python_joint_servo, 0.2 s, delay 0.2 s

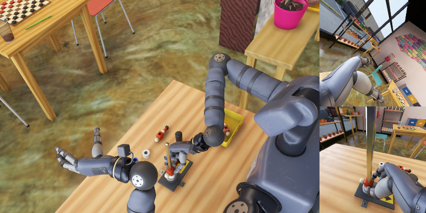R joints 91 16 -102 131 35 -80 139, 393 95 68, 5 53 -85, 100 -8 1, 12, tips 17 28 124, 16 64 126, 7 45 62, -10 43 56, -22 42 51. L joints 52 47 -11 132 20 -88 127, 556 298 401, 90 -44 -4, -44 -90 2, 96, tips 15 12 123, 21 -106 124, 4 -106 125, -13 -107 122, -28 -104 102. Torso joints 515. Camera 53 530 1082, 41 -50 -76, -84 -54 -10
right.servo_j([1.588, 0.279, -1.773, 2.287, 0.606, -1.399, 2.430])
right.gripper.move(0.012)
right.move_thumb(0.017, 0.028, 0.124)
right.move_index(0.016, 0.064, 0.126)
right.move_middle(0.007, 0.045, 0.062)
right.move_ring(-0.010, 0.043, 0.056)
right.move_little(-0.022, 0.042, 0.051)
left.servo_j([0.905, 0.819, -0.198, 2.299, 0.343, -1.539, 2.215])
left.gripper.move(0.096)
left.move_thumb(0.015, 0.012, 0.123)
left.move_index(0.021, -0.106, 0.124)
left.move_middle(0.004, -0.106, 0.125)
left.move_ring(-0.013, -0.107, 0.122)
left.move_little(-0.028, -0.104, 0.102)
torso.move(0.515)

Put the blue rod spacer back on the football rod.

right.servo_j([1.600, 0.333, -1.763, 2.327, 0.618, -1.391, 2.413])
right.gripper.move(0.031)
right.move_thumb(0.016, 0.014, 0.124)
right.move_index(0.016, 0.079, 0.126)
right.move_middle(0.007, 0.043, 0.069)
right.move_ring(-0.010, 0.042, 0.059)
right.move_little(-0.021, 0.039, 0.054)
left.servo_j([0.907, 0.818, -0.200, 2.299, 0.343, -1.541, 2.215])
